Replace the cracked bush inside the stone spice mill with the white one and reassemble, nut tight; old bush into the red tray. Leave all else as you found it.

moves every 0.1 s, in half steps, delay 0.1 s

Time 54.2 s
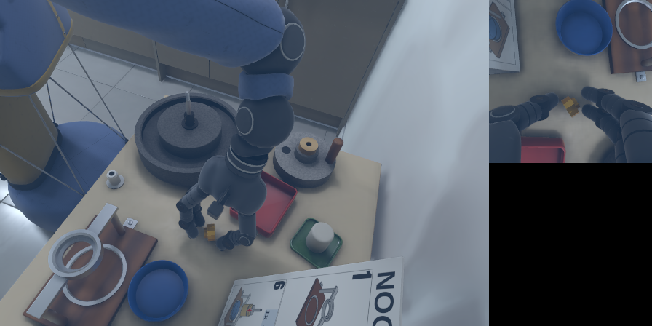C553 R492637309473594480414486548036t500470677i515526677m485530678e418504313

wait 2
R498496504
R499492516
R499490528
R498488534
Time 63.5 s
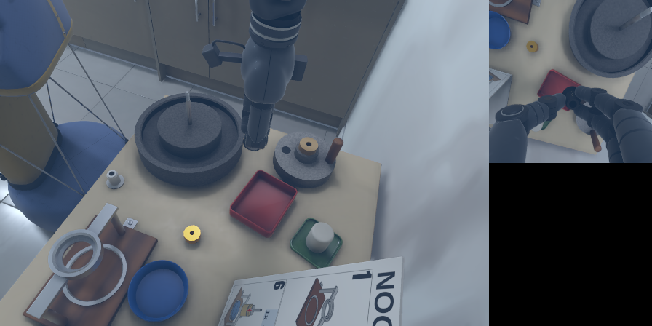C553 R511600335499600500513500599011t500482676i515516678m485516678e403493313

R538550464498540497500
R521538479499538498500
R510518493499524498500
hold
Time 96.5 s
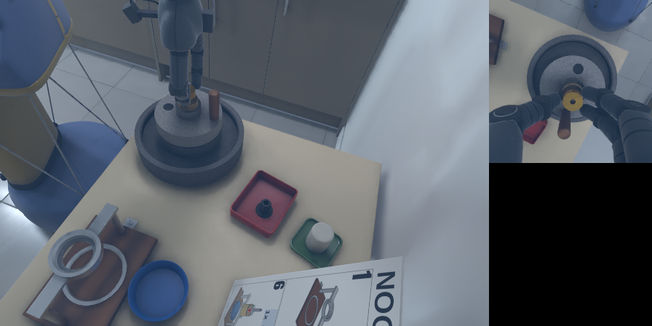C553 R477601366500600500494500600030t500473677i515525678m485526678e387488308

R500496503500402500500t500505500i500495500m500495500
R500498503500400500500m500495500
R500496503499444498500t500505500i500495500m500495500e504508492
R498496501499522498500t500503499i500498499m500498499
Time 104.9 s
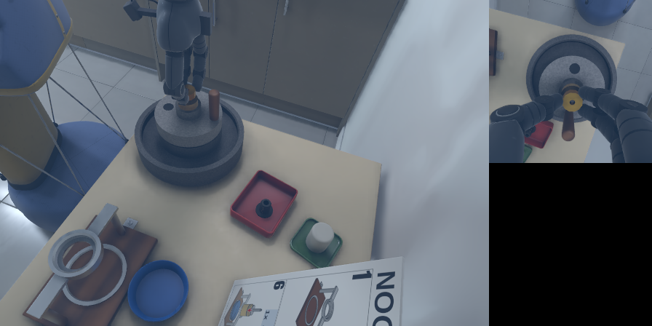C553 R477602366500600500526500596021t500478676i515521678m485522678e387490306

R497496502497600500500t500501500i500499500m500498500
R498496501500592500500t500499500i500501500m500501500
R498498501500528500500t500498500i500502500m500502500e499500498
R499498498500452500500m500502499
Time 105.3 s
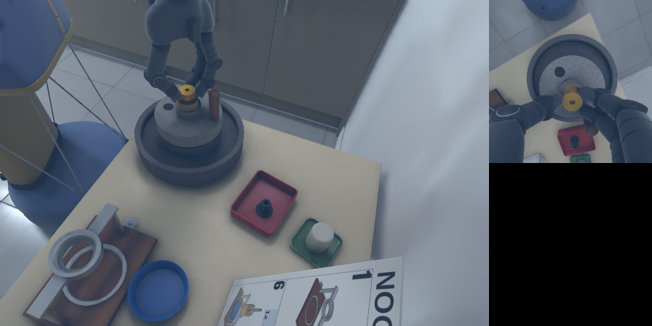C553 R476602366500600500583500556023t500477676i515522678m485523679e388493304

R498496501500410500500i500501500
R498496501500402500500
R500496500500402500500m500501500
R501498502500400500500t500499500i500501500
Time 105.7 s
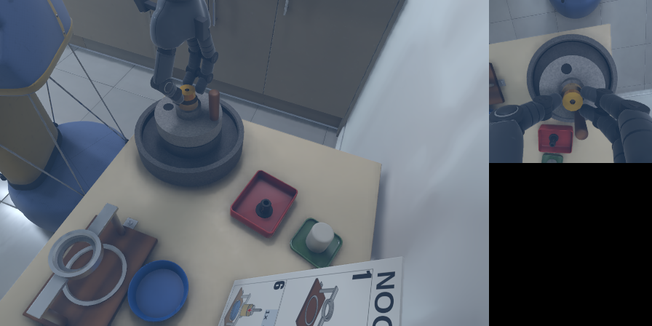C553 R477602366500600500553500585027t500475676i515524678m485525678e387489307

R501498502502400499500
R500496503500400500500
R500496503500402500500t500501500i500498500m500499500e499490508
R501496504500406500500t500504500i500495500m500496500
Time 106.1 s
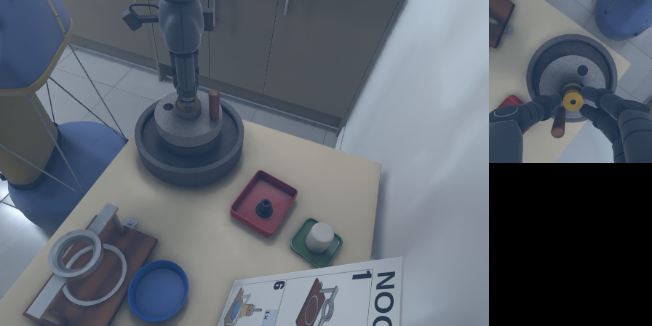C553 R477602366500600500484500599028t500475676i515525678m485525678e386486310

R500498503502414499500e507520482
R500496503500442500500t500504500i500495500m500496500e509528476
R498498501500476500500t500501500i500498499m500499500
Rt500504498i500495498m500497499
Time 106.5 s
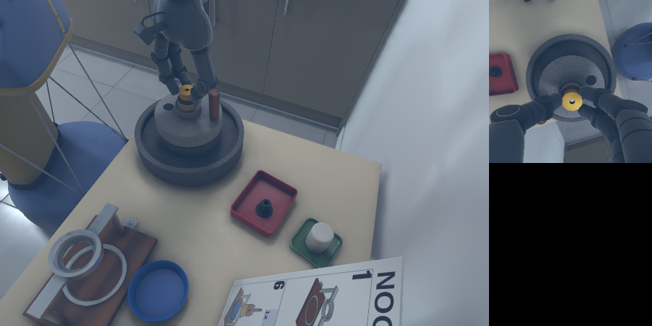C553 R478602366500600500425500566023t500477676i515523679m485523678e387487309

R497498502t500508497i500492497m500493498
Rt500509497
Rt500509497i500492498m500493498
R498496501500512500500
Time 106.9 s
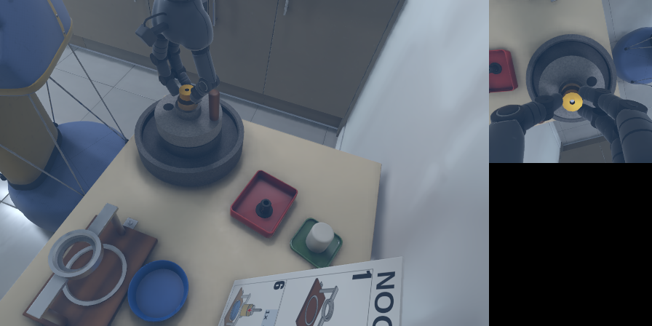C553 R478602366500600500424500565021t500478676i515522678m485522678e387487309

R498496501500546500500
R496498501499580498500e509526478
R496496501499596498500e511536472
R497496500500600500500
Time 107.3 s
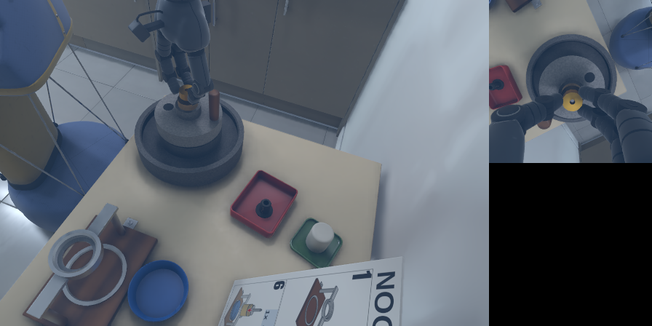C553 R477602366500600500447500585021t500478676i515521678m485522678e387489307

R497498502500600500500
R497496502498600501500
R497496502498600501500e509520488
R497498502500598500500
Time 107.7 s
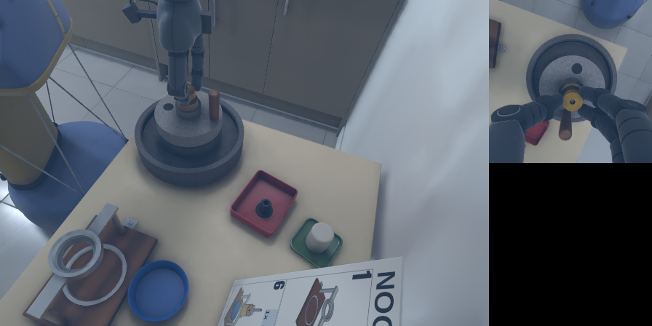C553 R477602366500600500518500598021t500478676i515522678m485522678e389493304

R497496502499598498500t500505499i500495499m500496499
R497496502499598498500t500501500i500499500m500499500
R500498503500568500500t500499500i500501500m500501500
R500498500500494500500t500498500i500503500m500503500e498490507
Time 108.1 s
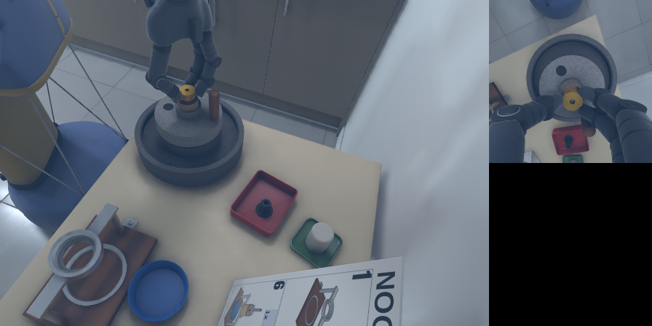C553 R476602366500600500578500562022t500477677i515522679m485522678e389496302

R500498500500430500500t500497500i500503500m500504500e494480512
R498496501500404500500m500502500
R498498501500400500500m500501500
R500496500500400500500i500501500e498492507
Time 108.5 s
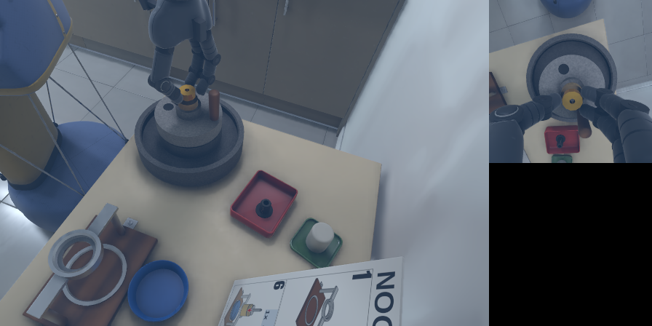C553 R477602366500600500555500583028t500474677i515525679m485526678e388493304

R501496502500400500500t500499500i500501499
R500496503500400500500
R500496503500402500500
R500496503500402500500t500505500i500495500m500495500e498492507
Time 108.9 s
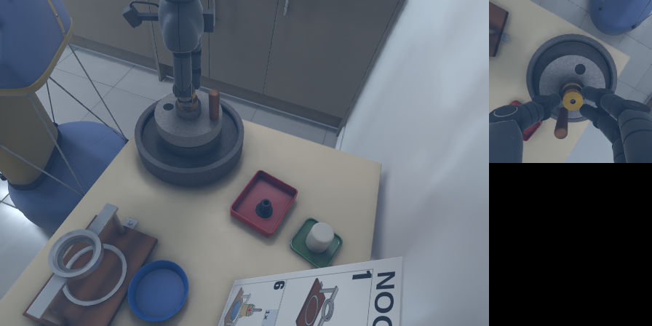C553 R477602366500600500485500599030t500473677i515526678m485526678e387490307

R500498503502400499500i500495500
R500498503502414499500t500505500m500495500e500500500
R498496501500482500500t500501499i500499499m500499499e506516488
R496498501499556498500t500505498i500496499m500496499
